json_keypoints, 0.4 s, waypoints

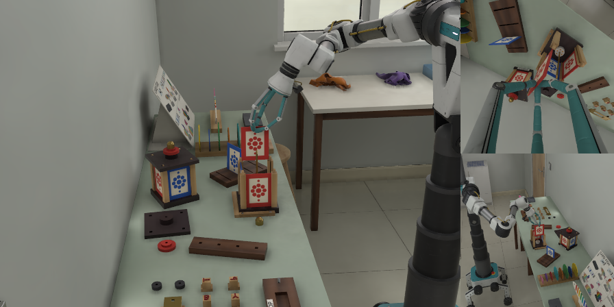R 561 -213 256, 49 -1 -87, 1 100 -1, 0, tips 0 -8 199, 5 3 199, -4 4 199. Base. Camera 708 1389 872, -4 -92 -40, -100 5 -3
{"arm": {"points": [502.0, -211.1, 360.2, 561.1, -222.9, 255.9, 561.2, -202.6, 255.7], "thumb": [0.0, -8.2, 199.1], "index": [4.7, 3.5, 199.1], "middle": [-4.5, 3.5, 198.8]}, "base": [0.0, 0.0, 0.000]}

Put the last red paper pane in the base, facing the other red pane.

{"arm": {"points": [502.0, -210.8, 294.5, 561.0, -222.4, 190.2, 561.2, -202.4, 189.9], "thumb": [0.0, -0.7, 196.7], "index": [-4.6, -2.8, 195.2], "middle": [4.6, -2.8, 195.0]}, "base": [0.0, -0.1, 0.000]}
